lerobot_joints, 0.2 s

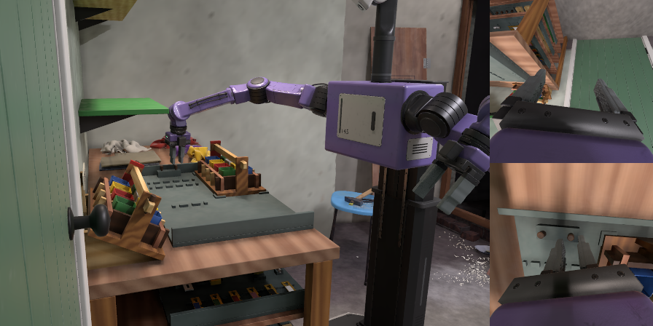R joints 112 67 43 56 -54 -82 -87, 503 -664 82, 2 -17 -99, -99 -11 0, 26. L joints 145 138 67 134 -52 -120 20, 339 446 210, 52 -24 -82, 42 91 0, 94. Torso joints 731. Base. Camera 1070 982 470, -46 -86 -23, -88 48 1
{"right_j1.pos": 111.8, "right_j2.pos": 67.0, "right_j3.pos": 42.8, "right_j4.pos": 56.4, "right_j5.pos": -53.5, "right_j6.pos": -81.9, "right_j7.pos": -87.1, "right_grip.pos": 28, "left_j1.pos": 145.3, "left_j2.pos": 137.9, "left_j3.pos": 67.0, "left_j4.pos": 134.3, "left_j5.pos": -52.3, "left_j6.pos": -119.7, "left_j7.pos": 20.3, "left_grip.pos": 100, "t1.pos": 730.8, "forward.pos": 0.0, "left.pos": 0.0, "turn_left.pos": 0.0}

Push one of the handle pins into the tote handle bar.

{"right_j1.pos": 112.0, "right_j2.pos": 67.2, "right_j3.pos": 42.7, "right_j4.pos": 56.8, "right_j5.pos": -53.9, "right_j6.pos": -81.7, "right_j7.pos": -86.9, "right_grip.pos": 28, "left_j1.pos": 145.3, "left_j2.pos": 137.9, "left_j3.pos": 67.0, "left_j4.pos": 134.3, "left_j5.pos": -52.2, "left_j6.pos": -119.7, "left_j7.pos": 20.3, "left_grip.pos": 100, "t1.pos": 730.8, "forward.pos": 0.1, "left.pos": 0.0, "turn_left.pos": 0.0}
